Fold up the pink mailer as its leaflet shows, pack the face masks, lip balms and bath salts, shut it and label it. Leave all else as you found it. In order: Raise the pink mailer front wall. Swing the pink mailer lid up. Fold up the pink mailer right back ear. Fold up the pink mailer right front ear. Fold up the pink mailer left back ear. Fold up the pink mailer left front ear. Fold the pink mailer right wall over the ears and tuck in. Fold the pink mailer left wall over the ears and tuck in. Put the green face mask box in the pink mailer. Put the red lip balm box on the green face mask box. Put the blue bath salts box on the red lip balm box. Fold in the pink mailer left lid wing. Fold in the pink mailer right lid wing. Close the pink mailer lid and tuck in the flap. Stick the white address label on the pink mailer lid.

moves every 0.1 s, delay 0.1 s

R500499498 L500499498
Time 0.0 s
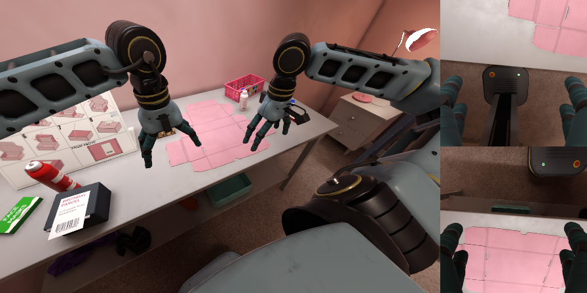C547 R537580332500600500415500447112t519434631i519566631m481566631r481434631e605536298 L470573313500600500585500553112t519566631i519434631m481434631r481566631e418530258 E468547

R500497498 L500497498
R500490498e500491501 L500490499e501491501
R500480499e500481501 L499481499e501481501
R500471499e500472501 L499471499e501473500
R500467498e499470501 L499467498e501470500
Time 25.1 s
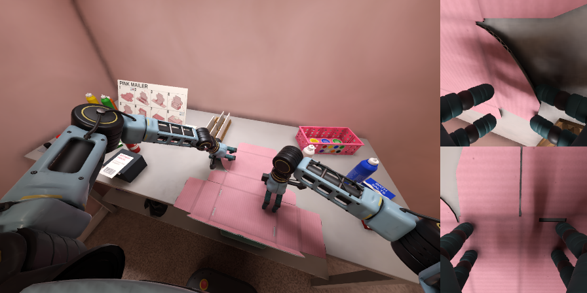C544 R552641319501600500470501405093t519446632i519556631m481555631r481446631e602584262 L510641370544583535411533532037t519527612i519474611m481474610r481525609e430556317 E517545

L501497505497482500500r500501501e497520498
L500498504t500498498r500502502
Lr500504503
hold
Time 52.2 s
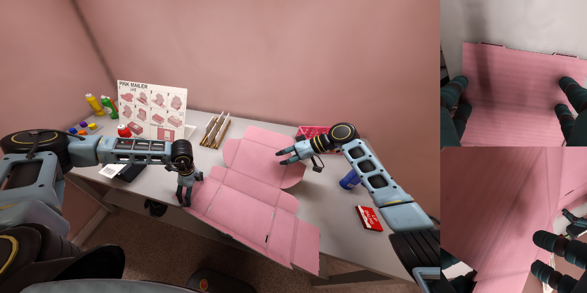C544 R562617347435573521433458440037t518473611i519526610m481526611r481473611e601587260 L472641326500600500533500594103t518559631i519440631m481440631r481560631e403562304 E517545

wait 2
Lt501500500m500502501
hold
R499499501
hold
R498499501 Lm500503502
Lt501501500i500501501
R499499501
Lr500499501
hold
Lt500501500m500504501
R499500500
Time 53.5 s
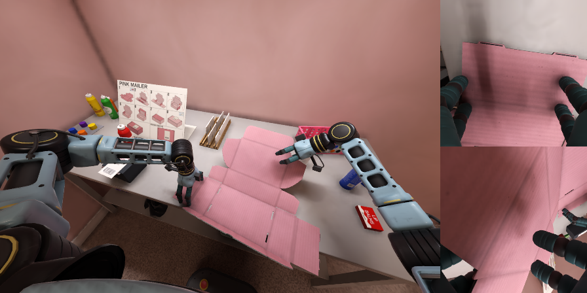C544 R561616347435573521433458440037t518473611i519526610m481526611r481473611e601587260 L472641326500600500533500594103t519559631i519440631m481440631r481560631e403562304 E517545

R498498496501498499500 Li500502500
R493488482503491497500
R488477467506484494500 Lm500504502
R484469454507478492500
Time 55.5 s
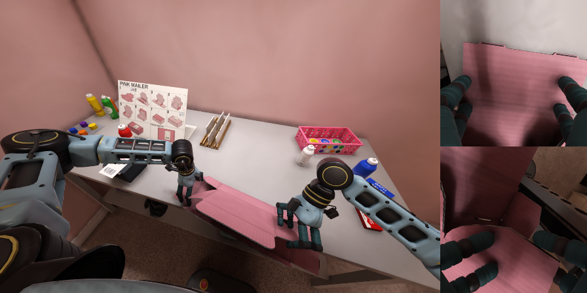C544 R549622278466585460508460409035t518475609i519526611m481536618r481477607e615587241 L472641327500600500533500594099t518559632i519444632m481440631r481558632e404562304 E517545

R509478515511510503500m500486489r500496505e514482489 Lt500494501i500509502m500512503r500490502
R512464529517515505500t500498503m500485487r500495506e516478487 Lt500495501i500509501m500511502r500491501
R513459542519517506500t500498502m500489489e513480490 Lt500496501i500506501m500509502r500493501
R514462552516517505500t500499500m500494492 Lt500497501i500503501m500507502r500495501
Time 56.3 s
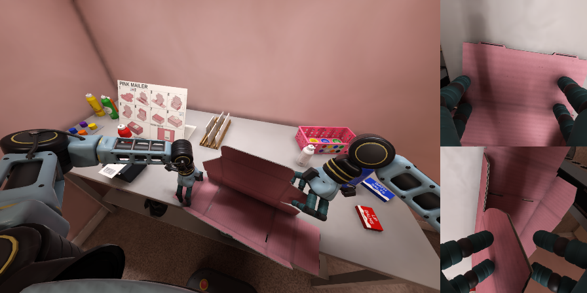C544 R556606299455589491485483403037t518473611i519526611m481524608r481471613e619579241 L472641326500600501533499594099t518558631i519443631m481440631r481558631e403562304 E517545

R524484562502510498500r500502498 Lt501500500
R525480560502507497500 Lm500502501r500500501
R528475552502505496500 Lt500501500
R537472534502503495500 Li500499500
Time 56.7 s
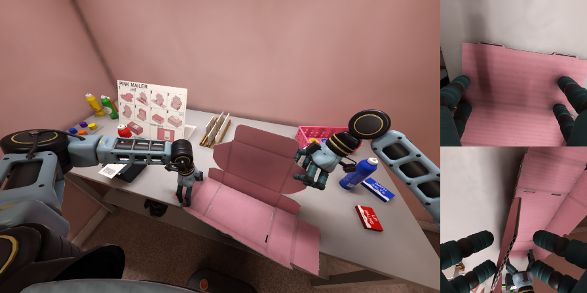C544 R563601318456590497475484404037t518473611i519526611m481526611r481473611e614577251 L472641326500600501533499594100t519558631i519442632m481440631r481558631e403562304 E517545

R543473516503502494500 Lr500501500
R535480504
hold
hold
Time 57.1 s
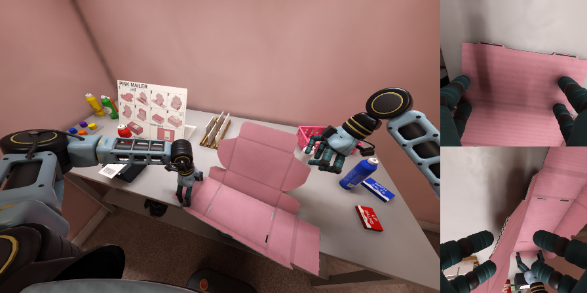C544 R575593323460592500473488405037t518473611i519526611m481526611r481473611e613571255 L472641326500600501533499594100t519558631i519442632m481440631r481558631e402562304 E517545

R502498501500501499500
hold
hold
R494514480502504493500t500503498i500496498m500497498r500503498e512503480
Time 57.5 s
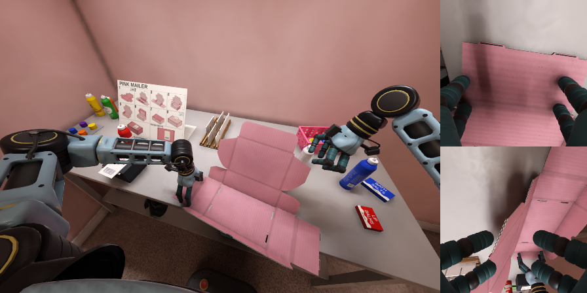C544 R576593323461592500472488405037t518473611i519526611m481526611r481473611e614570254 L472641326500600501533499594100t519559631i519442632m481440631r481558631e403562304 E517545

R488528460504508487500
R483540442506511481500t500503499i500496499m500497499
R479543435506513480500t500503500i500497500m500496500r500503500
R471542436506512480500t500502499i500497499m500497499r500503499
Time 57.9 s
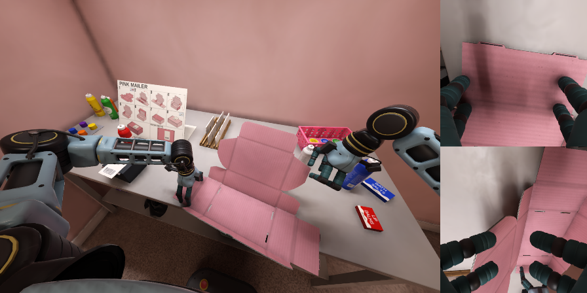C544 R574601312474596507463497407030t518477609i519523609m481524609r481476609e618572246 L472641326500600501533499594100t519559631i519442632m481440631r481558631e403562304 E517545

R461539440506510482500t500505497i500492496m500492496r500508496
R450533448506507485500t500502499i500497499m500497499r500503499
R440526456506504487500t500500501i500501501m500501501r500500501
R434521463503502489500m500503502r500498502e474519543
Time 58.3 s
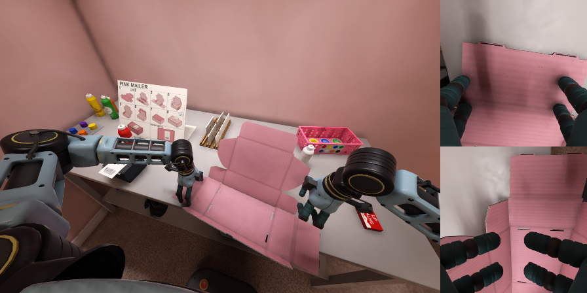C544 R563613295495599516454512412021t518480608i519518607m481518607r481481607e621575237 L472641327500600501533499594100t519559631i519442632m481440631r481558631e403562304 E517545

R430518467500501489500e464510562
R430517469500501489500e454498572
R431518469503501488500e444489576
R433520469507500490500e438483571
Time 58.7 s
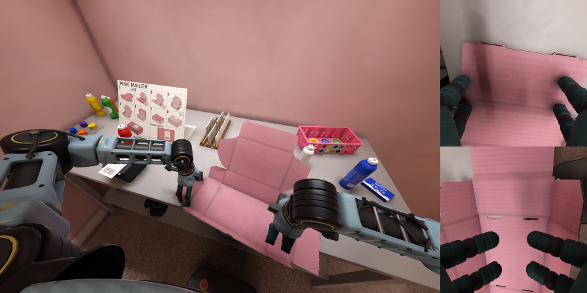C544 R542618284507598518454519413025t518479609i519521609m481521609r481479609e612579252 L472641326500600501533499594100t519559631i519442632m481440631r481558631e403562304 E517545

R439523470510499493500e435479562
R455531478e448481543
R474539487505499499500
R490541497
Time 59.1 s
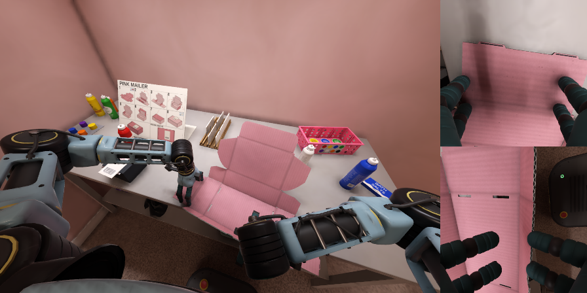C544 R525626276515595527457531415026t518479609i519521609m481521609r481479609e593574273 L472641326500600500533499594100t519559631i519442632m481440631r481558631e403562304 E517545

R499537504
R502525505
hold
hold
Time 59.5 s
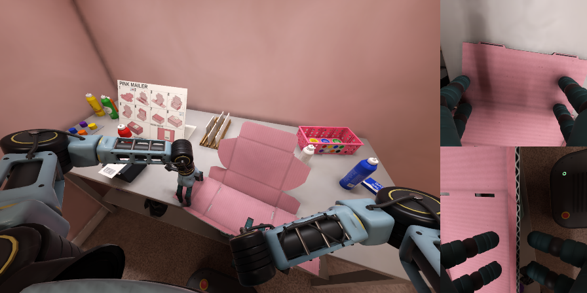C544 R523636277514595528457531415026t518479609i519521609m481521609r481479609e590575274 L472641326500600500533499594100t519559631i519442632m481440631r481558631e403562304 E517545

hold
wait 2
Rt500505500i500495500m500495500r500505500
hold
Rt500505500i500495500m500495500r500505500
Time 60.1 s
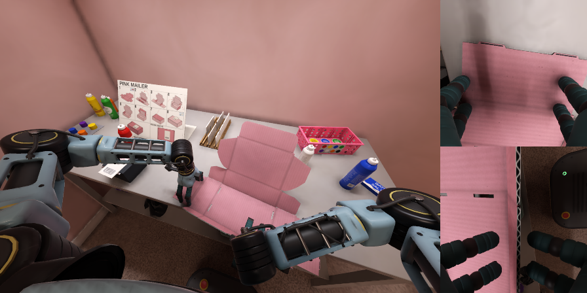C544 R524637277514595528457531415024t518480609i519520609m481520609r481480609e591575274 L472641326500600500533499594100t519559631i519442632m481440631r481558631e403562304 E517545

Rt500505500i500495500m500495500r500505500
Rt500505500i500495500m500495500r500505500
Rt500505500i500495500m500495500r500505500
Rt500505500i500495500m500495500r500505500
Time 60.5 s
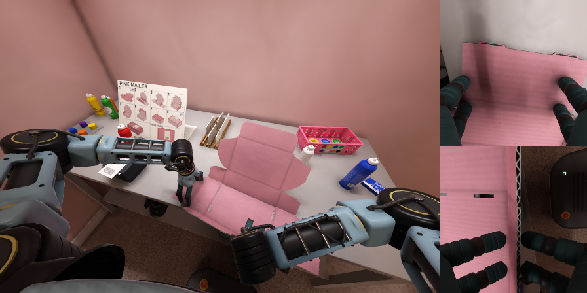C544 R524637277514595528457531415011t518487609i519514609m481514609r481486609e591575274 L472641326500600500533499594100t519559631i519442632m481440631r481558631e403562304 E517545

Rt500505500i500495500m500495500r500505500
Rt500505500i500495500m500495500r500505500
Rt500505500i500497500m500495500r500505500
Rt500501499i500499499m500499499r500501499
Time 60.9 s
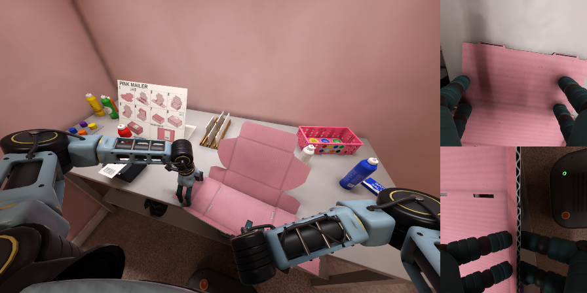C544 R524637277514595528457531415000t518492609i519509609m481509609r481492609e591575274 L472641326500600500533499594100t519559631i519442632m481440631r481558631e403562304 E517545

Rt500502497i500496496m500497496r500503496
Rt500503496i500493494m500494494r500505495
hold
Ri500494496m500495496
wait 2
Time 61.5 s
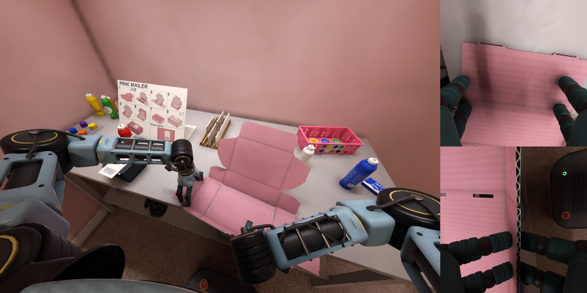C544 R524637277514595528457531415000t518493608i519508608m481508608r481493608e591575274 L472641326500600500533499594100t519559631i519442632m481440631r481558631e403562304 E517545

L499503499
L499496499t500501500m500501501r500501500
L500488499i500498499m500500501r500502500
R500500500 L499482499500499500500t500502500i500497499m500499500r500502500
R504499503500497500500 L498483499t500501500
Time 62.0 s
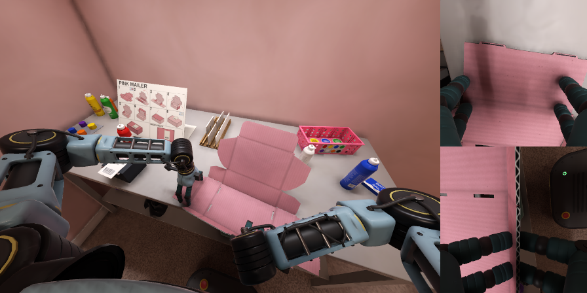C545 R524637276514595527457531415000t518493608i519508608m481508608r481493608e591575272 L472639325500600500533500594102t518560631i519441631m481440631r481559631e403562302 E517545

R509500507500494500500 L496489499501498500500
R513500512500491500500 L494496500500498500500
R515500515500490500500 L493500502500498500500
R515500515500489500500 L492501503500498500500
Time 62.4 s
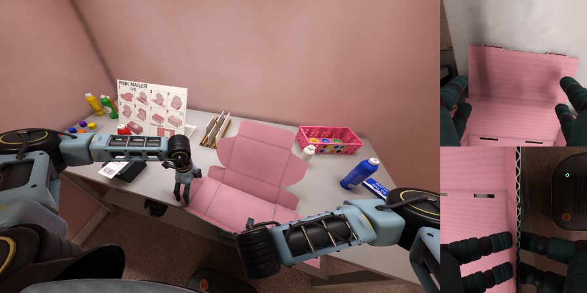C544 R526637279513595528462531413000t518493608i519508608m481508608r481493608e593574272 L471636326500600500531500595104t518561631i519440631m481439631r481560631e401560301 E517545

R514500514500489500500 L492502502500498500500
R511500510 L494507501
L497514500
L499519500
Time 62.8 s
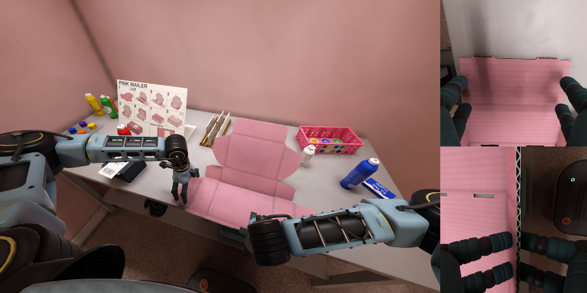C545 R530637283510595529471531409000t518493608i519508608m481508608r481493608e599570269 L468637327500600500529500596104t518561631i519440631m481439631r481560631e400560300 E517545

L500520499
R500500499 L500515499
L500510498m500501500
hold
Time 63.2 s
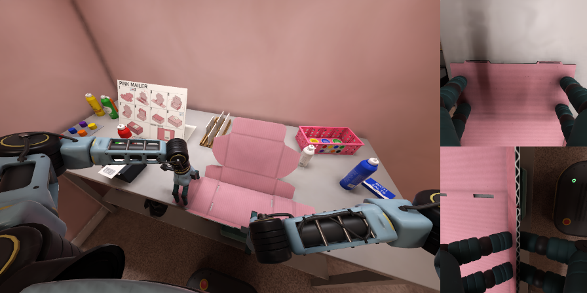C544 R530637284509595529472531409000t518493608i519508608m481508608r481493608e600570269 L468641327500600500529500596105t518561631i519439631m481439631r481561631e400562301 E517545

Li500500501
L500510499m500501501
hold
Rt500502499i500496497m500496498r500503498 Lm500502501
Rt500501499i500499499m500499499r500501499 Li500501501
Rt500499500i500501500m500501500r500499500
Rt500497500i500503500m500503500r500497500
Rt500495500i500505500m500505500r500495500 Lm500503501
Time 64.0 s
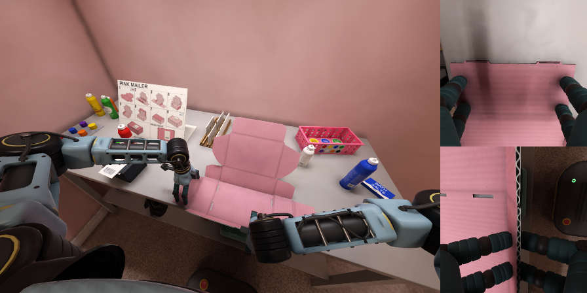C544 R530637284509595529472531409000t518492608i519509609m481509609r481492608e600570269 L468641328500600500529500596105t519560631i519439631m481439631r481560631e401562302 E517545

Rt500485500i500517500m500517500r500482500
Rt500483502i500517502m500516502r500483502
Rt500487502i500512502r500487502 Li500502501
Lm500504502
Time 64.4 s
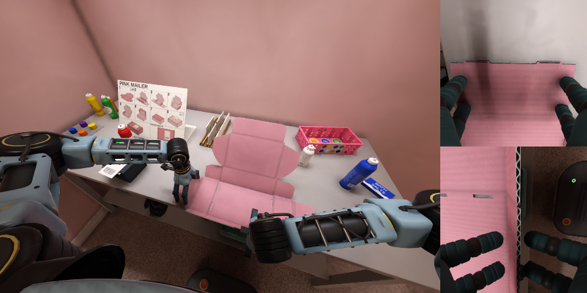C544 R530637284509595529472531409025t518480609i519521609m481521609r481479609e600570269 L468641328500600500529500596105t519560631i519439631m481439631r481560631e401562302 E517545

hold
Ri500501500 Lr500500501
hold
R500497500 Lm500504501
R500481498
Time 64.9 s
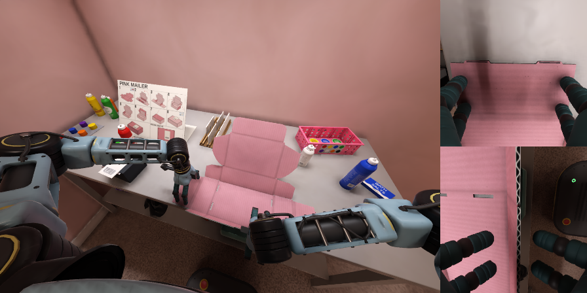C544 R530637284509595529472531409036t518474611i519526611m481526610r481474610e600570269 L468641328500600500529500596105t519561631i519439631m481439631r481561631e401562302 E517545

R504463498499500501500 Lm500505501
R521456505496500503500 Lr500499500
R542460516493500506500
R562470526493499509500
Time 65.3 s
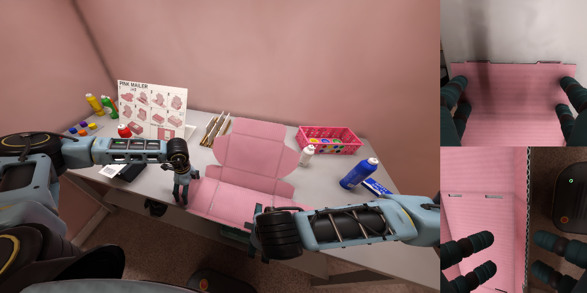C544 R533627284508596528471529409037t518474611i519526611m481526610r481474610e603566268 L468641328500600500529500596105t519561631i519439631m481439631r481561631e401562302 E517545

R573477532494499511500
R578481534494499512500
R576483533494499511500
R556488525496500508500
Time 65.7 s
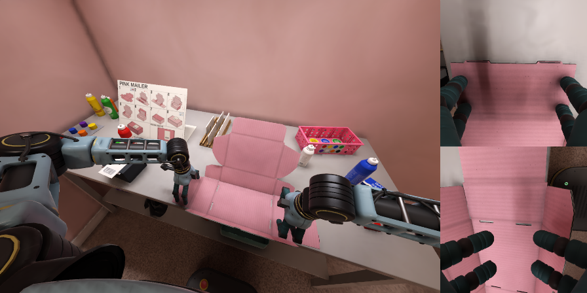C544 R554620293496598520470518406037t518474611i519526611m481526610r481474610e620559247 L468641328500600500529500596105t519561631i519439631m481439631r481561631e400562302 E517545

R533493515
hold
R504499503500500500500 Lt500499500m500505501
Lr500498501
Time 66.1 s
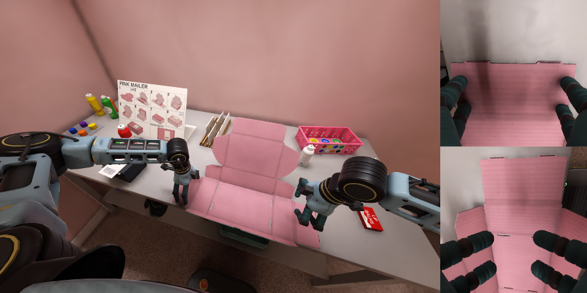C544 R565618298491598517469514406037t518474611i519526611m481526610r481474610e625558236 L468641328500600500529500596105t519561631i519439631m481439631r481561631e400562302 E517545

hold
Lt500499501i500502501
R499500500 Lm500505502
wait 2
R499501500 Lm500506502
Li500503500
hold
Lr500498501
hold
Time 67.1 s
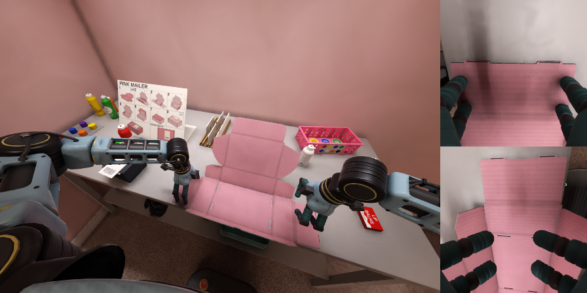C544 R565618298491598517469514406037t518474611i519526611m481526610r481474610e625558236 L468641328500600500529500596105t519561631i519440631m481439631r481561631e400562302 E517545

Li500502501
hold
R507504512498500501500
R521511532496499504500
R534518551494499506500e493504520 Lr500497501
R543522564493498507500 Lt500498500i500502501
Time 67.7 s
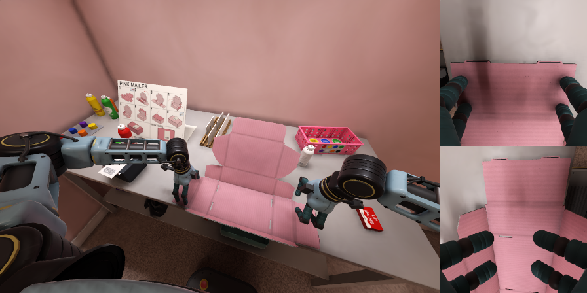C544 R567619301490598516469512406037t518474611i519526611m481526610r481474610e624558237 L468641328500600500529500596105t519561631i519440631m481440631r481561631e400562302 E517545

R540532559493498507500
R529547543494499506500
R509554524
R487551510
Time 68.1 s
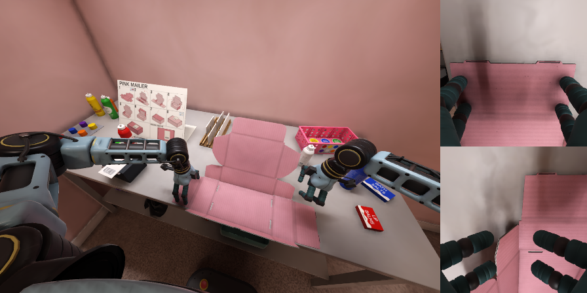C544 R579627318482598507471501404037t518474611i519526611m481526610r481474610e620561246 L468641328500600500529500596105t519560631i519439631m481439631r481560631e400562301 E517545

R474533496501505501500 Lm500507502
R470511479502512503500e505501490
R469494467502522504500e512495478 Li500503502
R466484463501531504500
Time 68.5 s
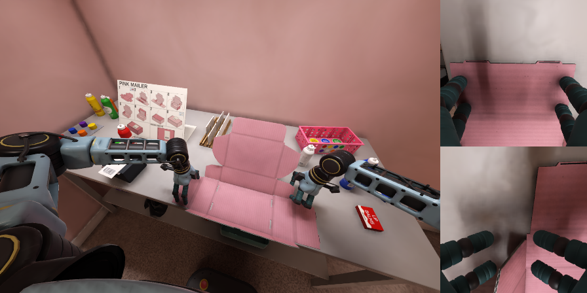C544 R574640318480598507467500406037t518474611i519526611m481526610r481474610e618566249 L468641328500600500529500596105t519560631i519439631m481439631r481560631e400562301 E517545

R459482468499539504500 Lt499499500r500498500
R451483477498544503500 Lm500507502
R446487487497547502500 Lt500500501m500507502
R445493497495548501500 Li500503501r500497501
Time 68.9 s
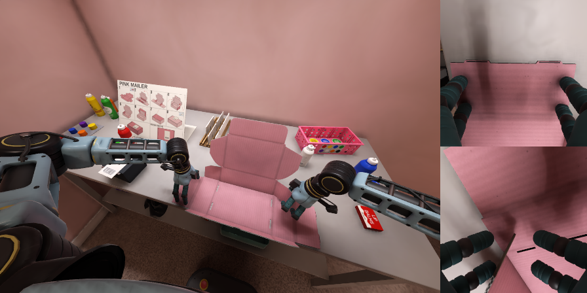C544 R563635309480597515435499424037t518474611i519526611m481526610r481473611e621565243 L468641328500600500529500596104t518560631i519440631m481439631r481561631e400562302 E517545

R446500507494548501500
R448508515493548500500
R452516522493547499500e456513551
R457523528493546499500
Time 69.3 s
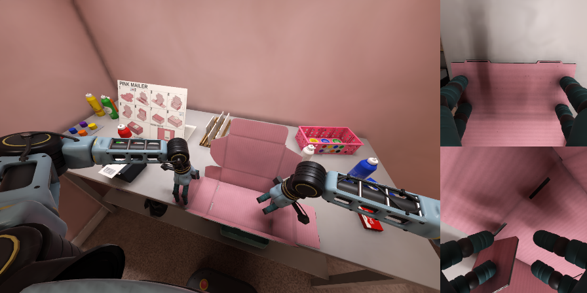C544 R547634309488598518406495465037t518474611i519526611m481526610r481473611e614568255 L468641328499600500530500596104t519560631i519440632m481440631r481560631e401562302 E517545

R467523526494538499500 Li500502500
R479516518496525500500
R495505504
R509495487498504501500 Lt500499500
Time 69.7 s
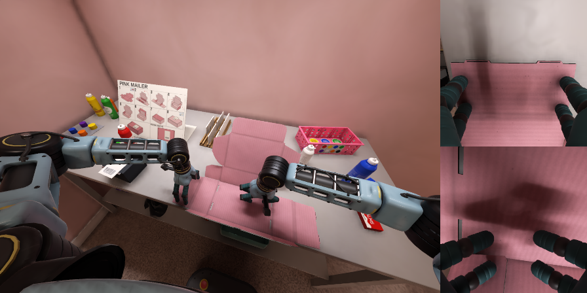C544 R536640316497599514400496508037t518474611i519526611m481526610r481474611e601572268 L468641328500600500529500596104t519560631i519440631m481440631r481560631e401562302 E517545

R522489476498498500500
R533488472498493500500
R540489476498488499500 Lt500499500
R546489484497484499500 Lr500498502
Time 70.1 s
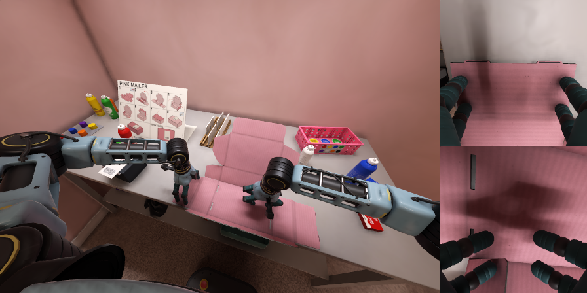C544 R540638312496599512401495509037t518474611i519526611m481526610r481474610e605571264 L468641328500600500529500596105t518560631i519440631m481439631r481560631e401562302 E517545

R542479488497483499500
R531463488498485499500
R520459480498483500500 Lr500498501
R513468468499475501500
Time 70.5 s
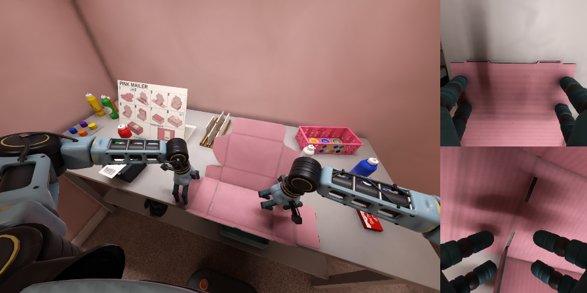C544 R553632307495599509400496493037t518474611i519526611m481526610r481474610e614567255 L468641328501600500529500596104t519560631i519440631m481440631r481560632e400562301 E517545

R511483458498466502500 Li500502501
R511494452498460502500e520491462
R511500449498458502500
R510503449498457502500 Lr500498500
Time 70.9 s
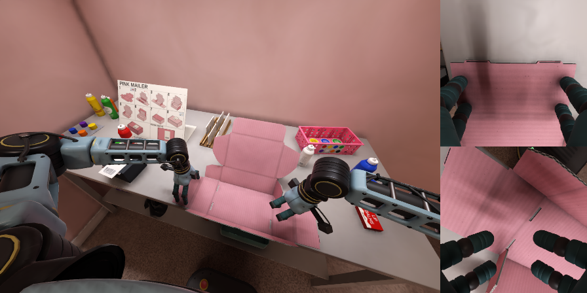C544 R557624296492599507407495464037t518474611i519526611m481526610r481474610e621563245 L468641328501600500529500596104t519560631i519440631m481440631r481560632e400562301 E517545

R510504449497457503500
R510504449495456504500
R508503457495463504500
R505502472496475503500
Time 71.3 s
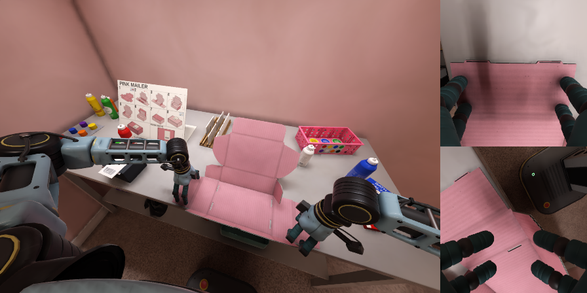C544 R560625280487599500432491427037t518474611i519526611m481526610r481474610e625561232 L468641328500600500529500596105t519560631i519440631m481440631r481560631e400562302 E517545

R502501486 Lt500499501i500502502
hold
Lr500498501
Li500502501
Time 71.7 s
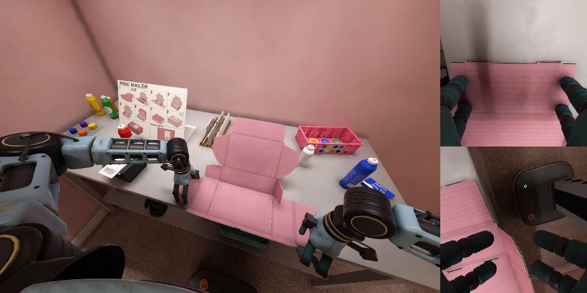C544 R561626273485599494450487415037t518474611i519526611m481526610r481474610e626561227 L468641328500600500529500596105t519560631i519440632m481440631r481560631e400562302 E517545

hold
L499501501500500500500
Li500502500m500507501
hold
Lm500505501
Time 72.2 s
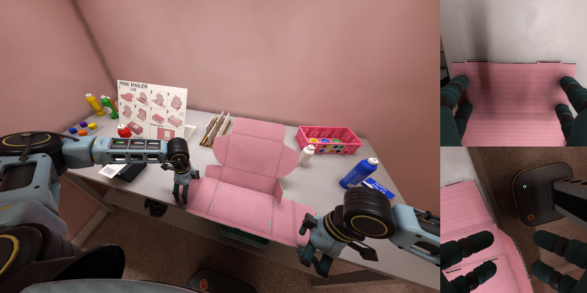C544 R561626272485599493450487415037t518474611i519526611m481526610r481474610e627561227 L468641328499600500530500596104t519560631i519440632m481441632r481560631e401562302 E517545

hold
Lm500503501
L500500499i500501500m500502501
Lm500501501r500500501
Lt500501499m500501500
Li500499500m500501500
L500500499m500499500
Lm500499500r500500499
Lm500498500
Lr500501499
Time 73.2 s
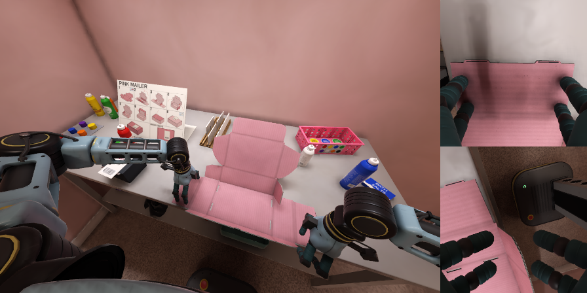C544 R561626272485599493450487415037t518474611i519526611m481526610r481474610e627561226 L468641327499600500530500596104t519560631i519440631m481442632r481559632e400562301 E517545

R500504499 Lt500502500i500498499m500496499r500503499
R499519499501500499500 Lm500495499r500504499
R498534500502501499500 Li500498500m500495499
R500541505501502501500 Lr500503500
R503537513500505503500 Lm500499500r500501500
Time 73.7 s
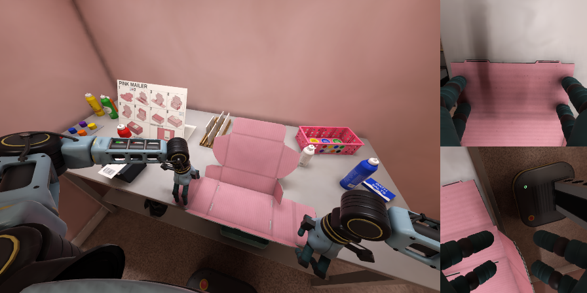C544 R561630272486599494449488415037t518474611i519526611m481526610r481474610e626563227 L468641327499600500530500596108t519562631i519438631m481438631r481562631e400562301 E517545

R506521525497511506500
R506505535495519508500 Lm500501500r500499500
R500493541493527509500
R492490540492534509500
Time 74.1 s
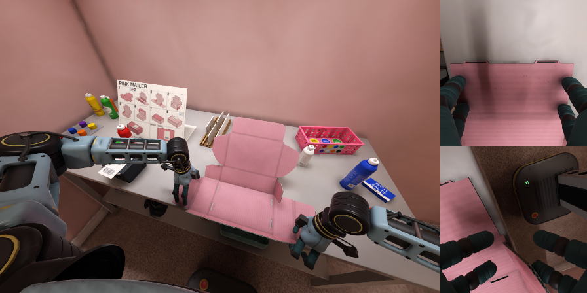C544 R562638278481598493443483420037t518474611i519526611m481526611r481474610e625566230 L468641327499600500530500596109t519563631i519438631m481437631r481563631e400562301 E517545

R482491533492538508500
R476495526492541507500e493503520
R470500521493542505500
R468505519492542503500
